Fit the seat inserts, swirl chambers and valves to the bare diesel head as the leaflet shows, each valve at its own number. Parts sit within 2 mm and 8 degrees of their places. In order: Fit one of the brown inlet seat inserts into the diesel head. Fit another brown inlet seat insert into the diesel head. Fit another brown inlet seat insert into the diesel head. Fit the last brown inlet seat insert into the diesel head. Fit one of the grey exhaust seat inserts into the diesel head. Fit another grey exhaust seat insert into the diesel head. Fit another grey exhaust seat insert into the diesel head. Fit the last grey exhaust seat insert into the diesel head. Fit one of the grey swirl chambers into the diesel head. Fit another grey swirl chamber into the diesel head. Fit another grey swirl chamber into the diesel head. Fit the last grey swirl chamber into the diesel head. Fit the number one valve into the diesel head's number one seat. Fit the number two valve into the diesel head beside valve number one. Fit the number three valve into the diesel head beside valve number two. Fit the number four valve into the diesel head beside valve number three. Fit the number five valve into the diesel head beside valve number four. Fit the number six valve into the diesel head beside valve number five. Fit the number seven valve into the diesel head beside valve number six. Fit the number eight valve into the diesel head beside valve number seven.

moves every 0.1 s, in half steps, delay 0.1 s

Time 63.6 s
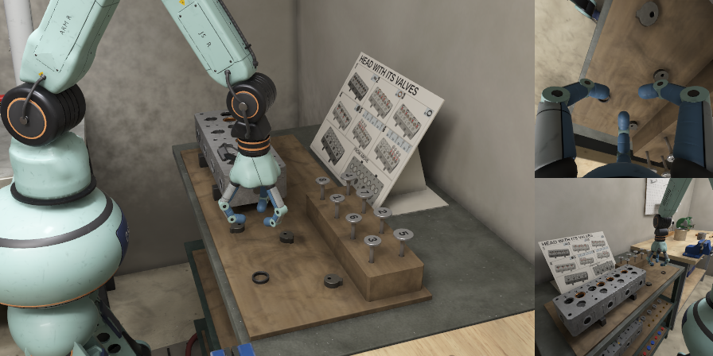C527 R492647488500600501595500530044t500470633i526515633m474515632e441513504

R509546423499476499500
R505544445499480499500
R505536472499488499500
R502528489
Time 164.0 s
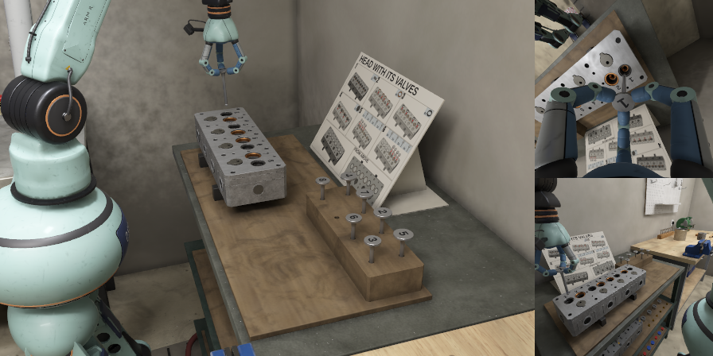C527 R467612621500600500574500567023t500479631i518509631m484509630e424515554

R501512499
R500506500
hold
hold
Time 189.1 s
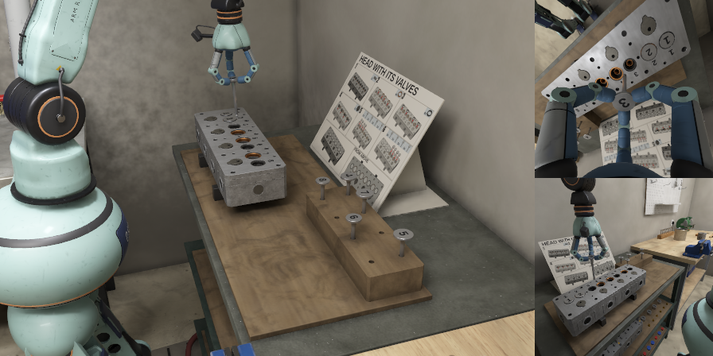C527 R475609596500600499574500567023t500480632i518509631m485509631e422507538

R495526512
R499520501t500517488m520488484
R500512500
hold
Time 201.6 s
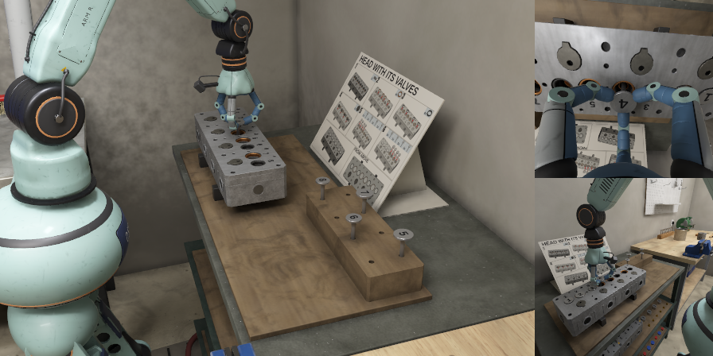C527 R477635588500600500516500599028t500478631i518511631m480511631e431513544

R500518500
R500510500
hold
hold
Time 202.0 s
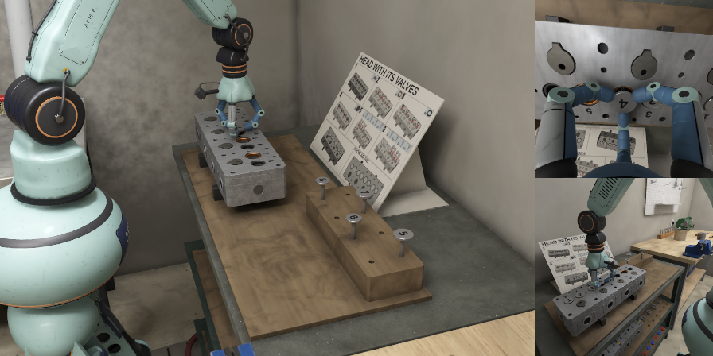C527 R477639588500600500516500599028t500478631i518511631m480511631e432515546

hold
Rt500509495i489493494m513492493
Rt500500499i499500500m501500500
R500498500t500498500i501501500m499501500
Rt500496500i503502500m497502500
hold
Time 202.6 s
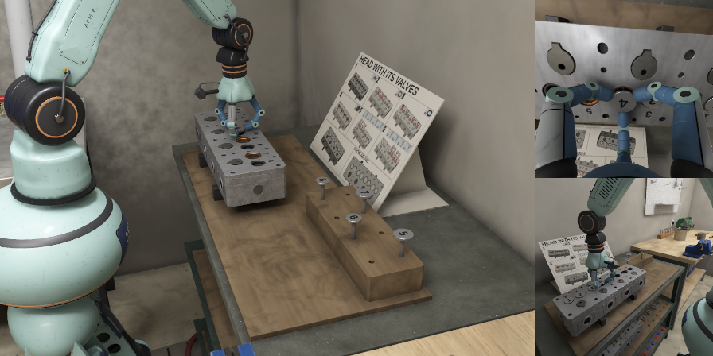C527 R477639588500600500516500599032t500475632i520512632m479512632e432515545

Ri502501499m498501499
Rt500499500i502501500m499501500
Ri502501500m499501500
Rt500499501i502501501m499501501
hold
R500498500t500496501i504502501m496502501
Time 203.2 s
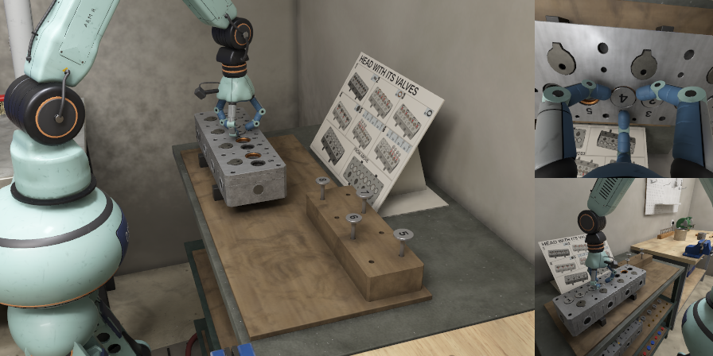C527 R477639588500600500516500599039t500472632i524514632m476514632e432515545

R500488497t500497500
R504474493
R518464475
R534460455
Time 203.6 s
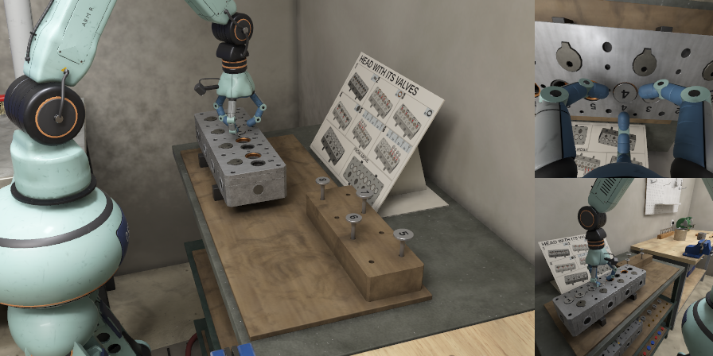C527 R478635587500600500516500599046t500469632i527515633m473516633e431514544

R547466435500502500500
R557474422
R562480416
R562484416500502500500
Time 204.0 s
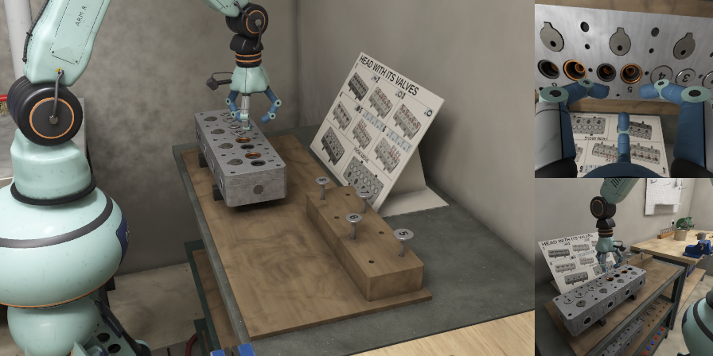C527 R488628572500600500517500599046t500469632i527515633m473516633e431511536

R562490416
R562494416
R564494414499502499500
R562496416
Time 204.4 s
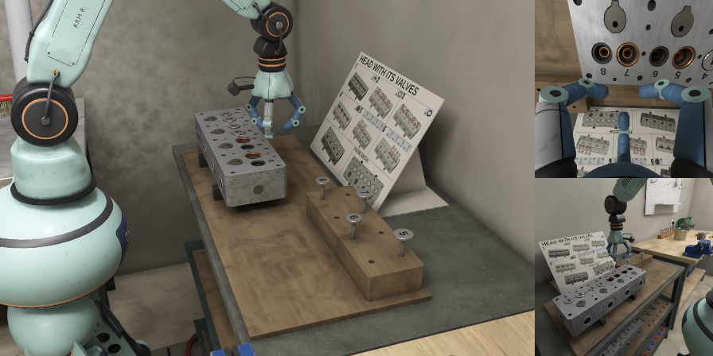C527 R502626552499600501517499598046t500469632i527515633m473516633e435511529

R564498414
R564498414
R562500416499502499500
R562502416
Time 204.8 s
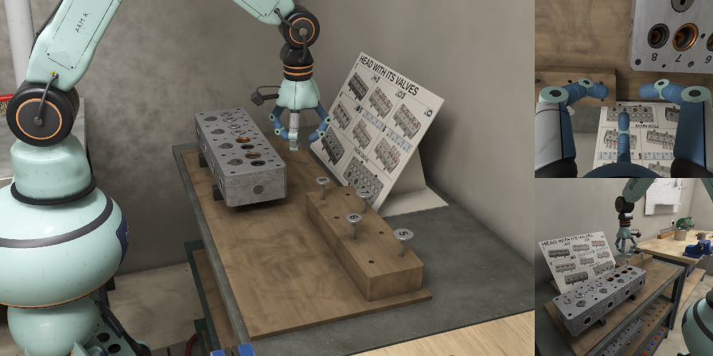C527 R515625533499600501518499598046t500469632i527515633m473516633e442514522

R562504413
R564504414499502499500
R564504414
R564506414
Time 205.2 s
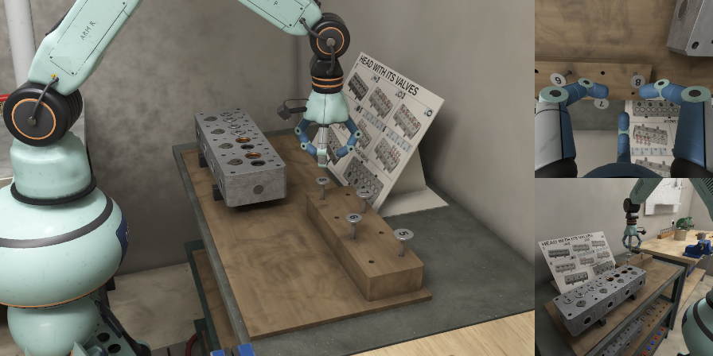C527 R529626514500600501520500598046t500469632i527515633m473516633e451520515

R562508416499502499500
R562510416
R562512413
R562512416
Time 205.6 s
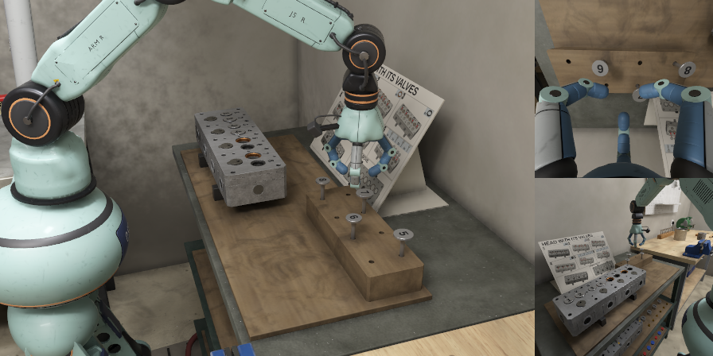C527 R542627494499600500521500598046t500469632i527515633m473516633e461530506

R562516416499502499500
R559520419
R550524432
R538526448500502497500
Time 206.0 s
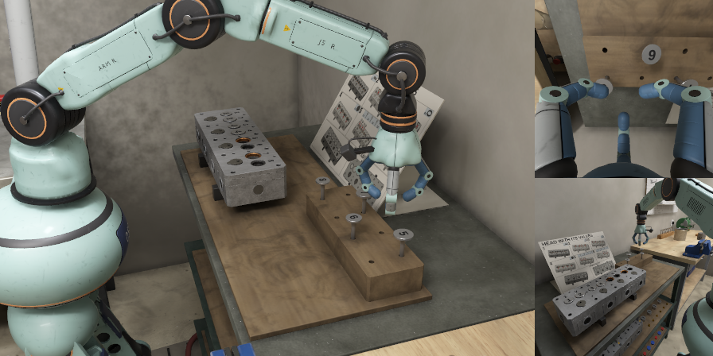C527 R555631476499600500521500598046t500469632i527515633m473516633e472547497

R522526471
R510522490
R504516498
R500510500500500500500
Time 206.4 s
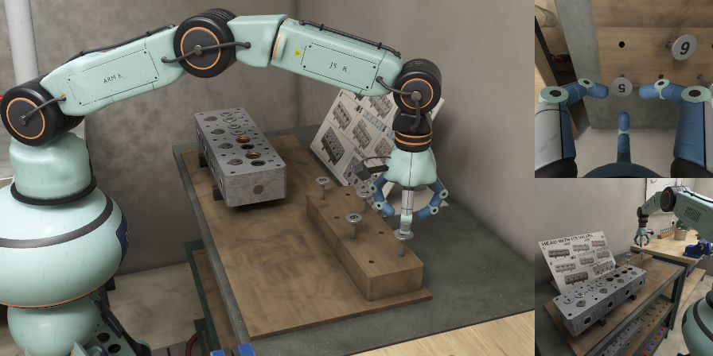C527 R559636470500600500522500598046t500469632i527515633m473516633e476558492

hold
hold
hold
R497512497
R497524494t500503500i497499500m503498500
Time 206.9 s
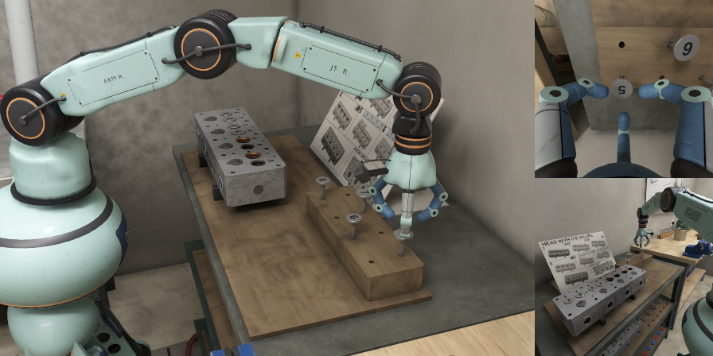C527 R559637470500600500522500598046t500469632i527515633m473516633e476558492

R497528494t500504499i493496497m507496497
R498526496t500503500i496498500m504498500
R499520499t500506500i496498500m504498500
R500512500i497498501m503498501
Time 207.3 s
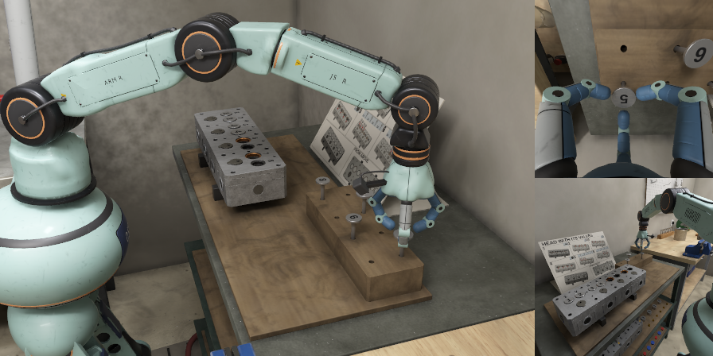C527 R558643469500600500522500598037t500472632i522513631m477513631e476560491

R500506500i496498500m504498500
Rt500498500i500499500m501500500
Rt500506496i490494494m510494494
Rt500514492i482489487m519489487
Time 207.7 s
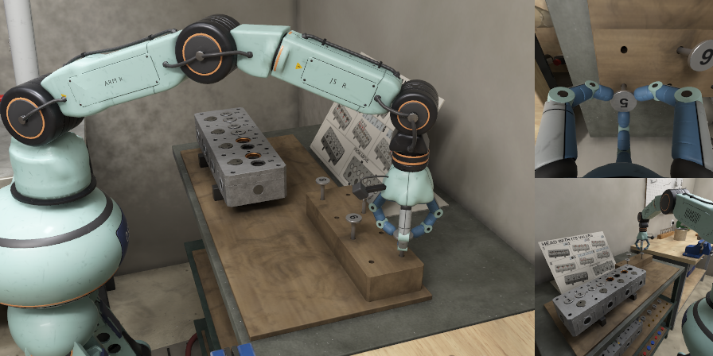C527 R558644469500600500522500598032t500475633i521512633m479512633e477560491

Rt500519489i476487481m524486481
Rm522487482
Ri479488483
Ri479488484
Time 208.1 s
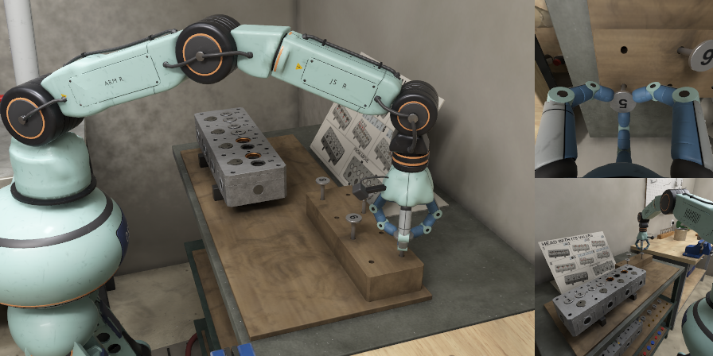C527 R558644469500600500522500598028t500477631i518510631m481511631e477560491

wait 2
R500490500
R500478500
R500462500
R500446500
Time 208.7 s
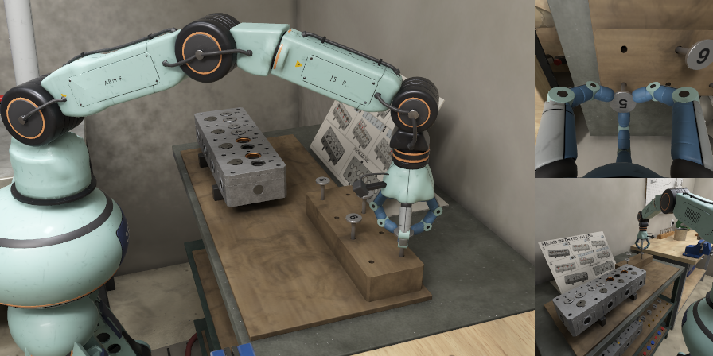C527 R558642469500600500522500598028t500477631i518510631m481511631e476559491

R500426500
R499414501
R496406504
R491404513
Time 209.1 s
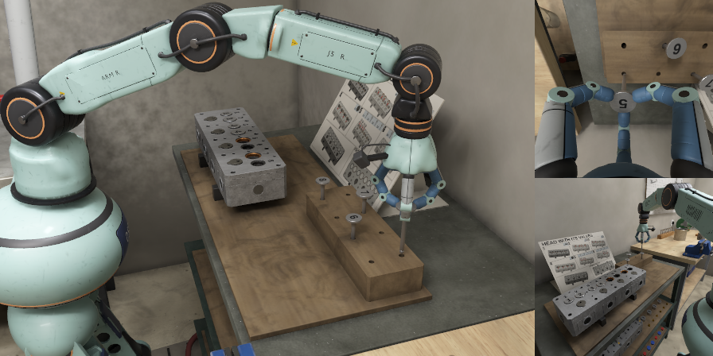C527 R558627469500600500522500597028t500477632i518510631m481511631e474555492

R474416533t500517489m521486483
R457432555
R446448570
R442464577
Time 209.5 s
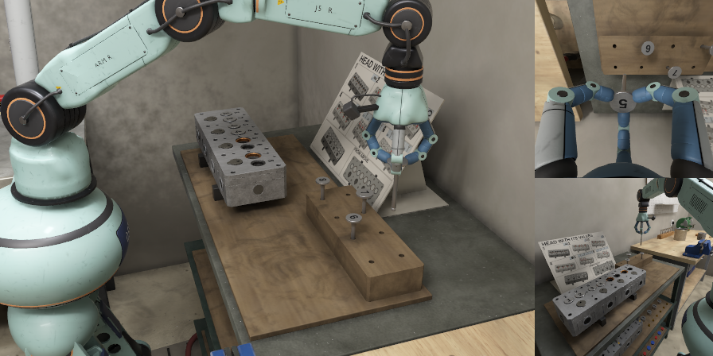C527 R553609476500600500522500597028t500477631i518511631m481511631e468541496

R439474580
R438478581
R435484584
R436488583
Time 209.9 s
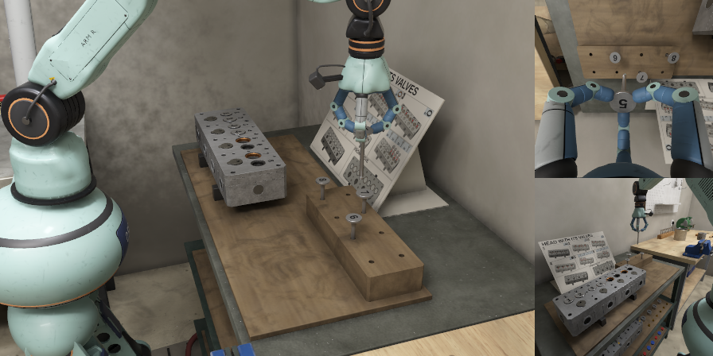C527 R540602494501600500522500598028t500477631i518511631m481511631e455524506

R438492581
R438494581
R436496583
R438498584
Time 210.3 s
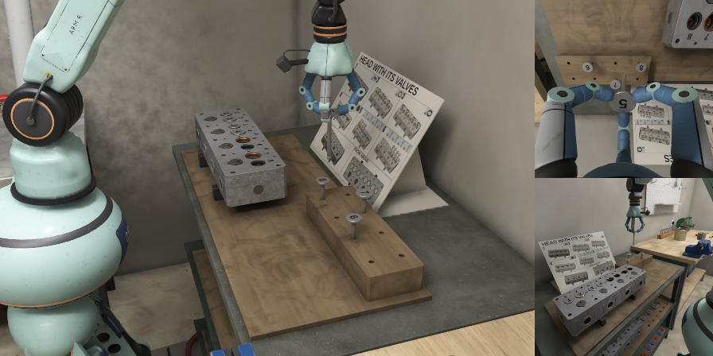C527 R526600513501600500522500598028t500477631i518511631m481511631e442514514

R438500584t500517488i480488485m521485482
R438502581
R436504580
R438506581
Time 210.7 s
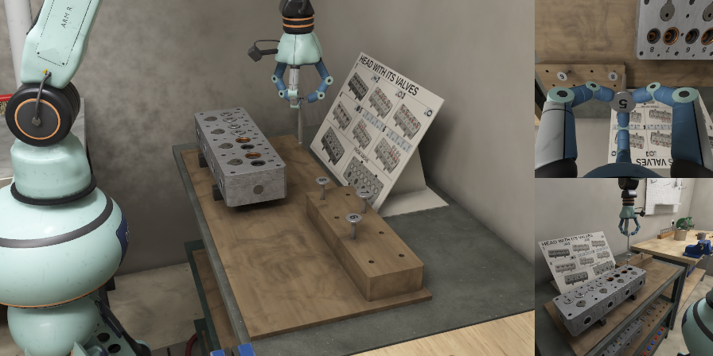C527 R513601532501600500522500598028t500477631i518511631m480511631e431508519

R438508581
R438510581
R439512580500500503500
R439516580
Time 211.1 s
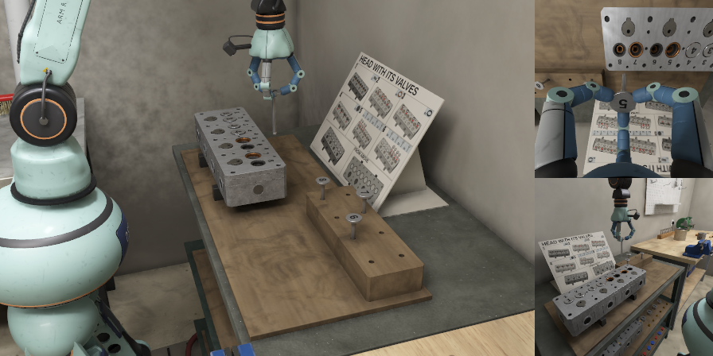C527 R499602550501600500522500598028t500477631i518511631m480511631e424505523

R439518580
R440522578
R450526568
R462530552
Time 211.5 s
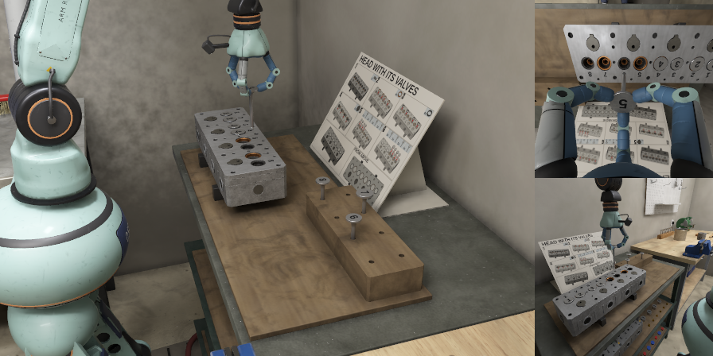C527 R486606568500600499522501598028t500477631i518511631m480511631e420504528

R480530528
R493528507
R500520500
R500512500t500517489i481487485
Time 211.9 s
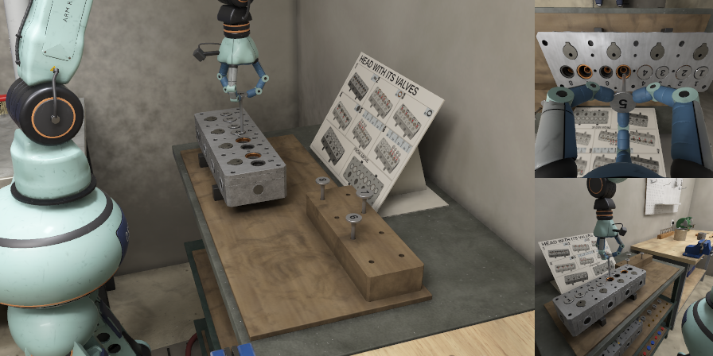C527 R481613576500600500522500598028t500477631i518511631m480511631e421505531

hold
R500502500
hold
hold
hold
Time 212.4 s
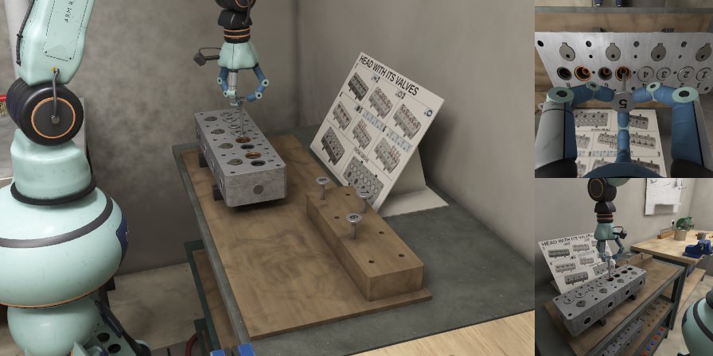C527 R481615576500600500522500598028t500477631i518510631m480511631e422506531

R501510499500492500500
R503522497500486500500
R503532497
R501538499
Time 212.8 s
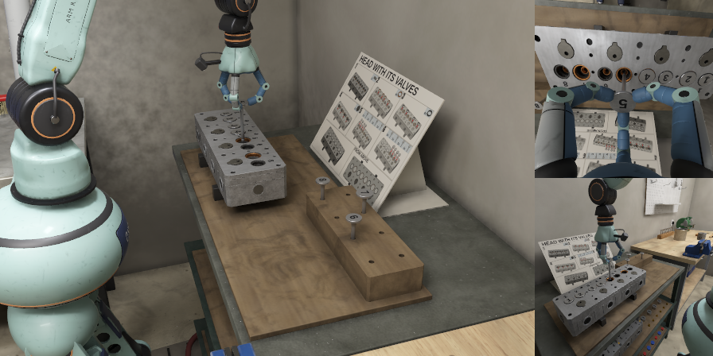C527 R481618575499600500516500599028t500477631i518510631m480511631e423506532

R500538500
R499538501
R497538503
R496540504
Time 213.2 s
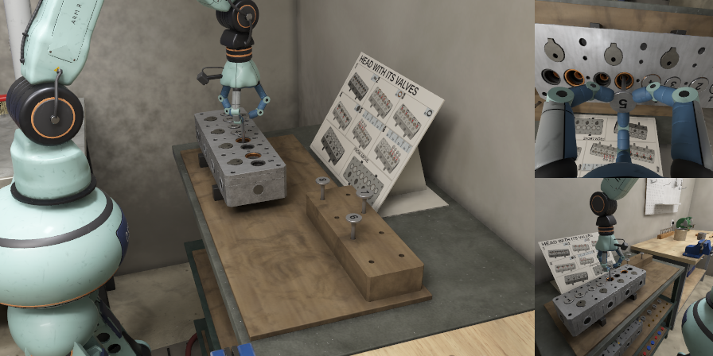C527 R481627575499600500516500599028t500477631i518510631m480511631e427509535

R497540503
R499538501
R500532500
R500526500
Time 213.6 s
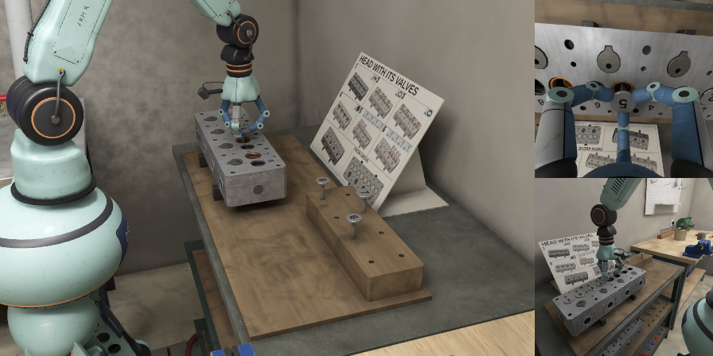C527 R481635576499600500516500599028t500477631i518510631m480511631e431511538

R500518500
R500510500
Rt500517488i481487486
hold
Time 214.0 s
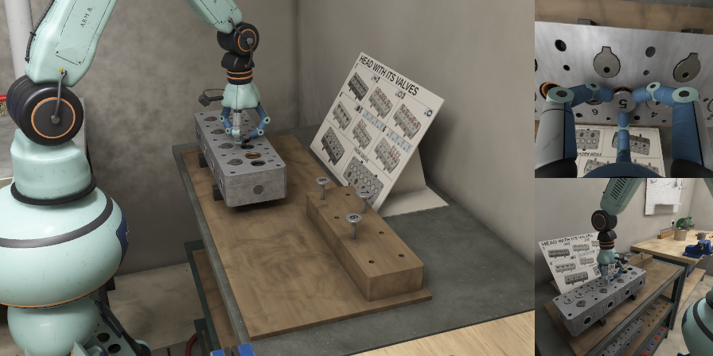C527 R481639576499600500516500599028t500477631i518510631m480511631e433513540

hold
Rt500509495i489493494m512492492
R500498500t500500501i499500500m501500500
Rt500498500i501501500m499501500
Rt500496500i503502499m497502500
hold
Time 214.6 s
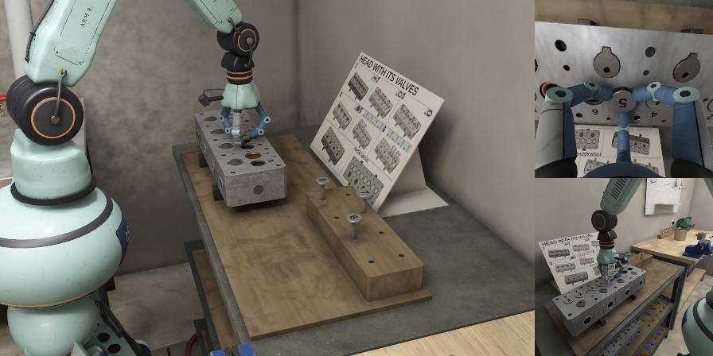C527 R481639576499600500516500599032t500475632i520511632m479512632e433513539

Rt500498499
Rt500499500i502501501m498501500
Ri503502502m498501501
Rt500500501
Rt500500501m499501501
R500498500t500499501i502501500m499501500
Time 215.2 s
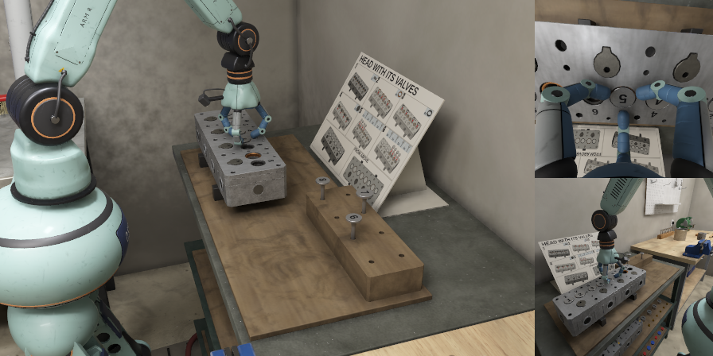C527 R481639576499600500516500599040t500472632i524514632m476513632e433513539

R501486499m499501500
R504474493
R515462475
R530458457
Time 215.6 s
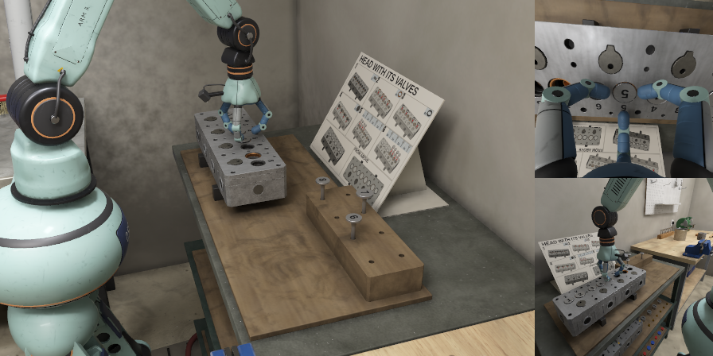C527 R482635574500600500516500599042t500471633i525515632m475514632e432512538

R543462436500502500500
R554470422
R558480415499502499500
R559486413
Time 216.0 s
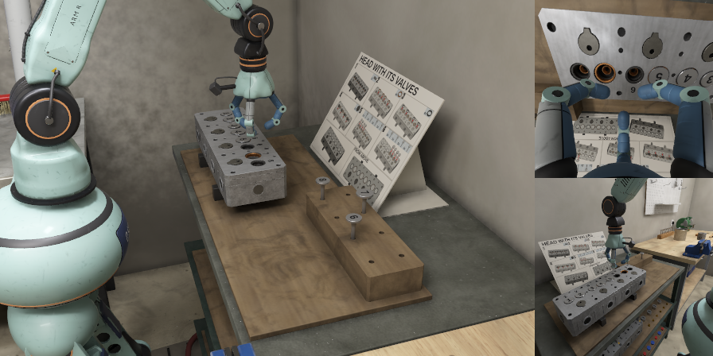C527 R491627559500600501517499599042t500471633i526515632m475514632e431509531

R559490413
R559494413500502500500
R561498412
R559500413499502499500
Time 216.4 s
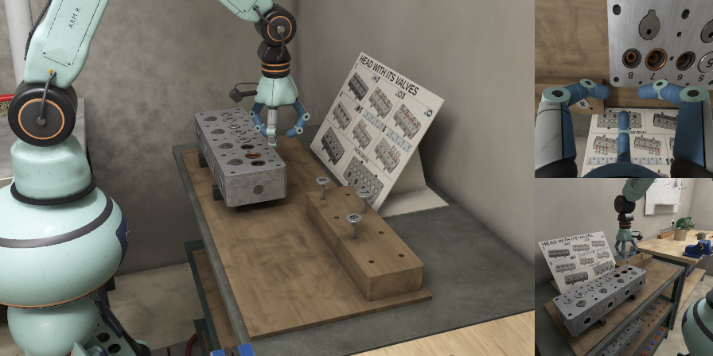C527 R504625540499600501518499598042t500471633i526515632m475514632e435510524

R558502412
R558504412499502499500
R561506412
R561508412499502499500
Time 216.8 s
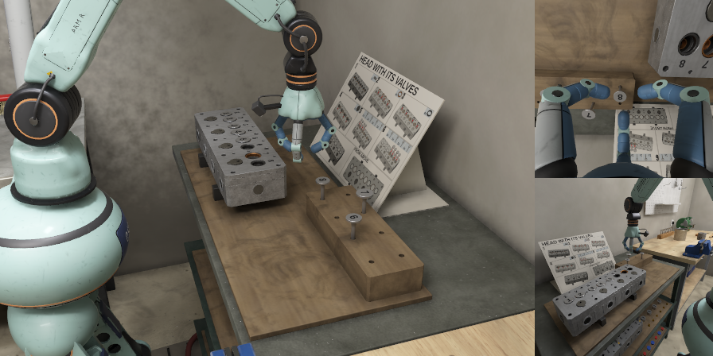C527 R516626520500600501519499598042t500471633i526515632m475514632e443514517

R559512413
R559514413499502499500
R559518413
R557522416499502499500
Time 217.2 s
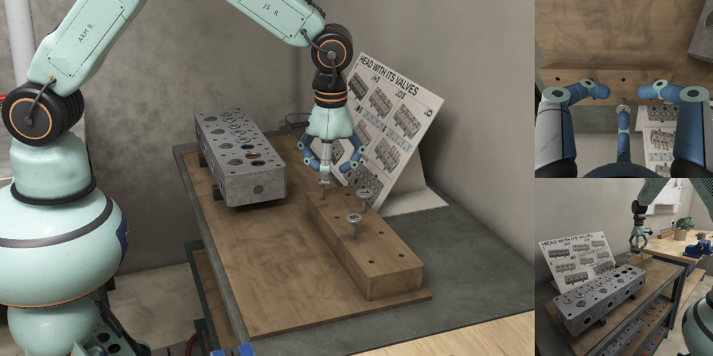C527 R529628500500600501521499598042t500471633i526515632m475514632e453522509

R546526430
R535528448499502499500
R520528472
R507526493
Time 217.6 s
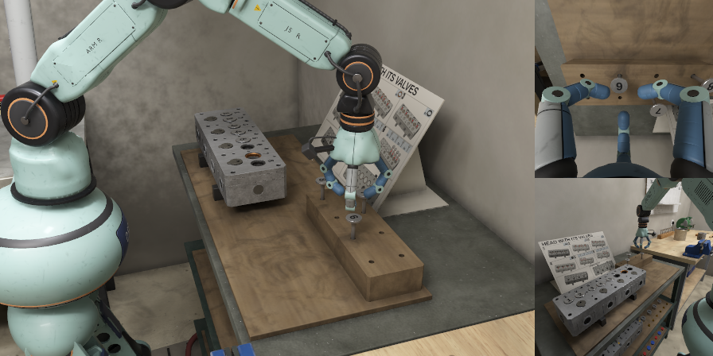C527 R538634486499600501522500598042t500471633i526515632m475514632e461531502

R500516500
R500508500
hold
hold
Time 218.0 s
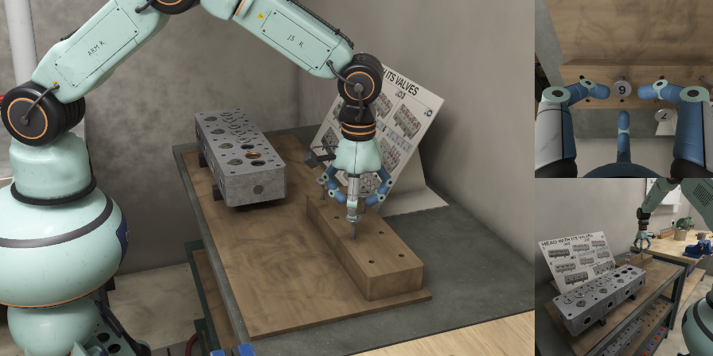C527 R538637485500600500522500598042t500471633i526515632m475514632e463533501

hold
R499512499
R498524496t500503500i497498500m503499500
R498528496t500505498i495497498m505497498
R498528496t500505500i496498500m504498500
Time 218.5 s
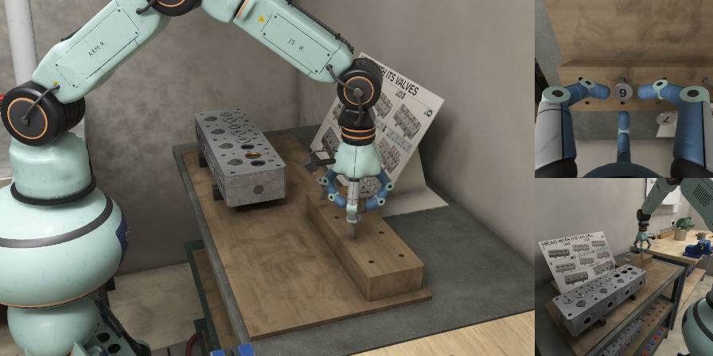C527 R538640485500600500522500598042t500471633i525514632m475514632e464534501

R499522499t500504500i496498500m504498500
R500512500i497498501m503498501
R500504500t500503501i496498501m503498501
Rt500503500i496498500m504498500
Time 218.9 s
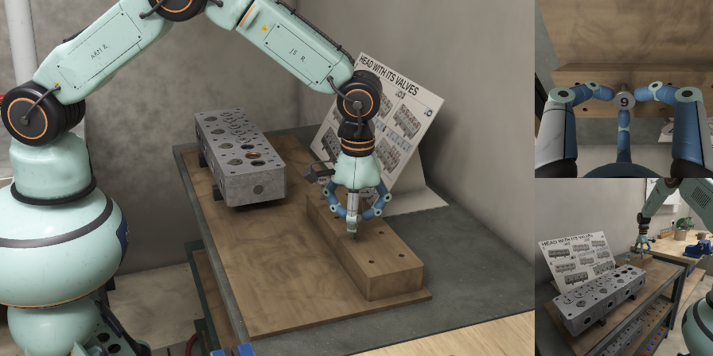C527 R538644484500600500522500598030t500477632i520512632m480512632e465536500

Rt500501500i498499500m502499500
Rt500506496i491495494m510494494
Rt500513491i482489486m518489486
Rt500518487i476486478m524486478
Rt500517488i478487481m523487480
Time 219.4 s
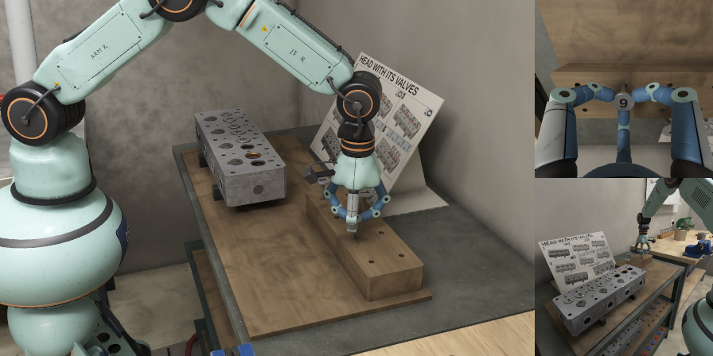C527 R538644484500600500522500598024t500479632i517510631m483510632e465536500

Ri479488483m522487482
Rt500516490
hold
R500498500
R500490500
R500480500
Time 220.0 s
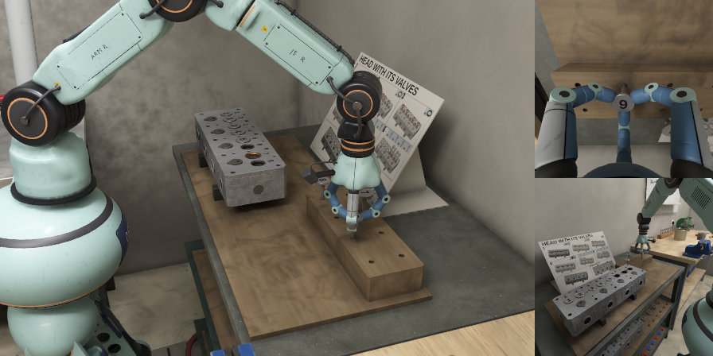C527 R538644484500600500522500598023t500480631i516509630m483510631e465536500

R500462500
R500446500
R500428500
R499414501
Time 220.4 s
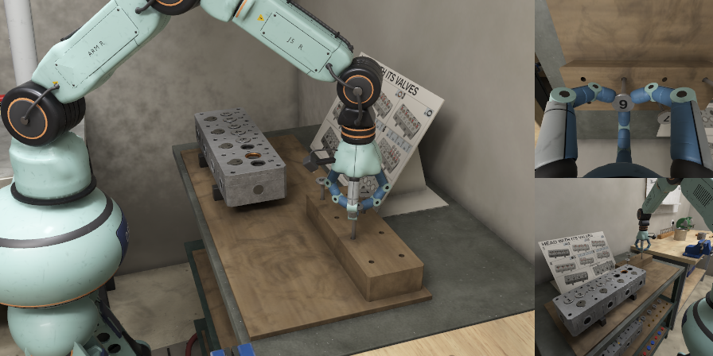C527 R538636484500600500522500598023t500480631i516509630m483510631e463533501

R496404504
R492400512
R478410532
R462428555
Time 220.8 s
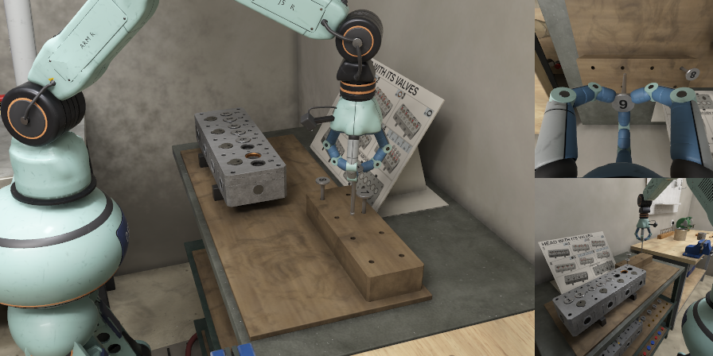C527 R537616486500600500522500598023t500480631i516509630m483510631e456525502

R450446571
R443460578
R442474583
R439482586t500516488i479488484m521485482
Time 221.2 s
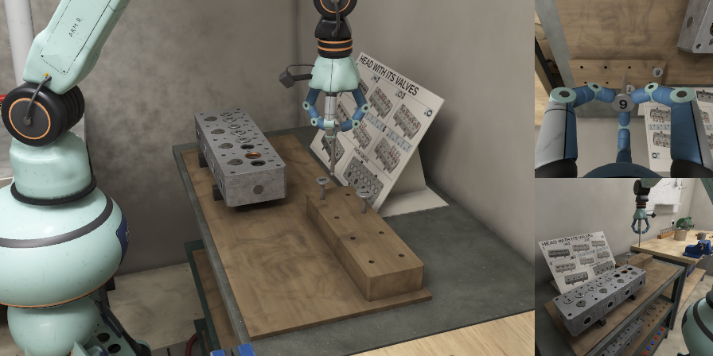C527 R527603500501600500522500598023t500480631i516509630m483510631e444515509

R439490586
R439494588
R439498586
R438502587
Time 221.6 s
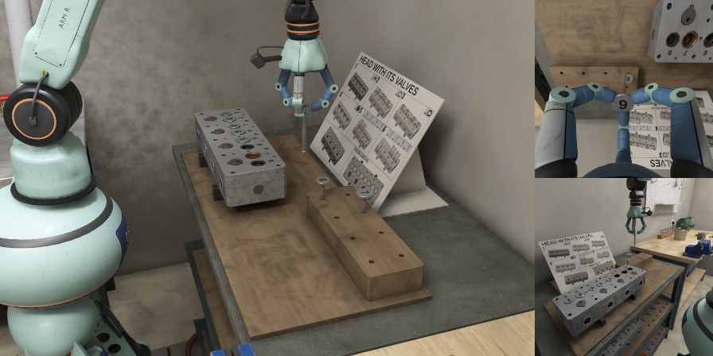C527 R515600520501600500522500598023t500479631i516509630m483509631e432508516

R438506587
R439510586
R441514587
R442516585
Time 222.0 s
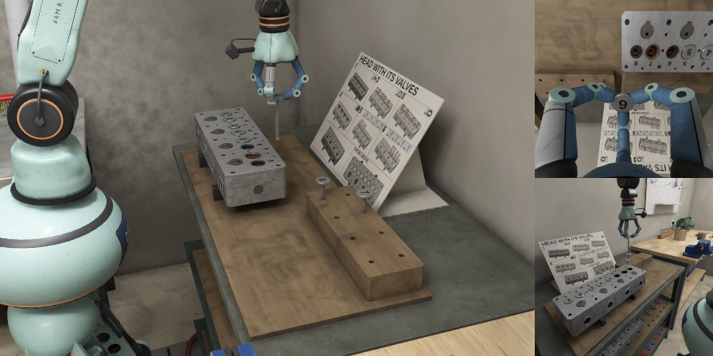C527 R501601539501600500522500598023t500479631i516509630m482509631e423504520

R441520584
R441526581
R453530568t500517489i480488485m522487482
R466534551
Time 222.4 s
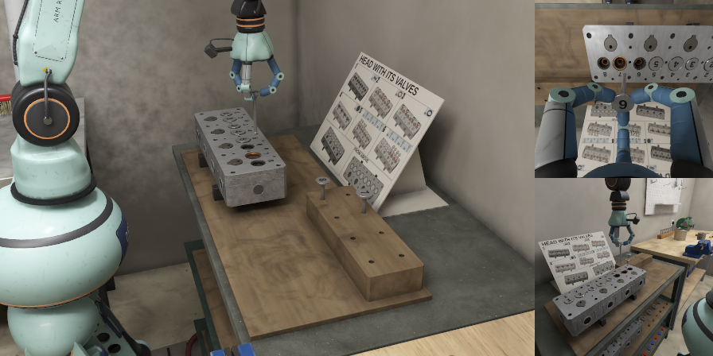C527 R489606558501600500522500598023t500479631i516509630m482509631e419503524

R481532526
R495528509
R500522500
R501512499
